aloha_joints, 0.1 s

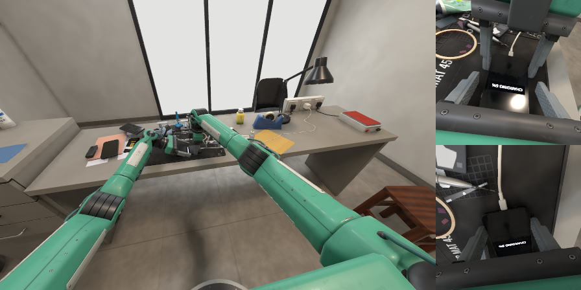R joints 72 -3 -51 32 -123 88 115, 794 -15 18, 0 21 -98, -100 -3 0, 70. L joints 58 7 -31 40 -92 77 -80, 792 27 20, 3 -86 -50, -100 -4 0, 93. Torso joints 514. Camera 141 -17 566, 76 -16 -63, -20 -98 0
[1.018, 0.115, -0.542, 0.695, -1.610, 1.349, -1.388, 0.84, 1.262, -0.052, -0.886, 0.560, -2.140, 1.543, 2.016, 0.64, 0.514]

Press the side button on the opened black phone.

[1.017, 0.157, -0.536, 0.699, -1.594, 1.377, -1.405, 0.84, 1.260, -0.050, -0.887, 0.564, -2.142, 1.541, 2.015, 0.50, 0.514]
